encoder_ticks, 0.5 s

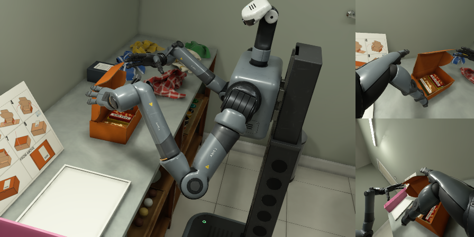R joints 13 29 12 108 113 -73 18, 521 -151 1026, -34 93 -13, 90 36 26, 96, tips 17 -13 122, 33 142 97, 6 152 101, -21 136 105. L joints 12 35 17 130 73 -86 41, 514 220 1033, -2 -72 -70, -99 9 -6, 96, tips 17 13 122, 33 -143 96, 6 -153 101, -21 -136 105. Torso joints 585. Base. Camera 5 1368 1723, 20 -84 -51, -95 -29 11
2194,2374,2180,3281,3331,1216,2254,96,17,-13,122,33,142,97,6,152,101,-21,136,105,2186,2443,2242,3524,2881,1067,2514,96,17,13,122,33,-143,96,6,-153,101,-21,-136,105,585,0,0,2048

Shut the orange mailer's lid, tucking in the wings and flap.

2237,2545,2126,3315,3218,1240,2651,96,17,-13,121,34,143,97,6,153,101,-21,136,105,2248,2458,2234,3464,2904,980,2838,96,17,13,122,33,-143,97,6,-152,102,-20,-136,105,585,0,0,2048
